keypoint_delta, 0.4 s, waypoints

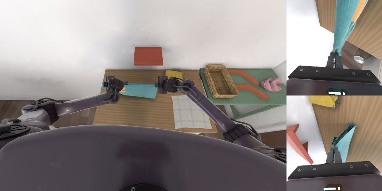R 95 619 416, -31 78 55, 0 57 -82, 4. L -271 618 420, -57 67 47, -1 57 -82, 4. Base. Camera 853, 0 88 47, 100 0 0

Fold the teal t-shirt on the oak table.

R500527469500504497501498505 L500527470500498504500503497 B500500500
